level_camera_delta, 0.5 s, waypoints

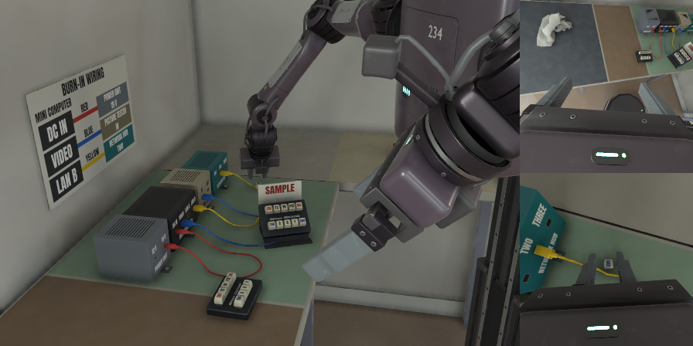R -27 640 1466, -9 80 59, 99 0 14, 32. L 71 236 422, -53 73 43, 49 -15 86, 110. Base. Camera 687, -1 40 92, 100 3 0

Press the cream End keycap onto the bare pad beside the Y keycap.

R501524499500500500500 L500500500 B500500500
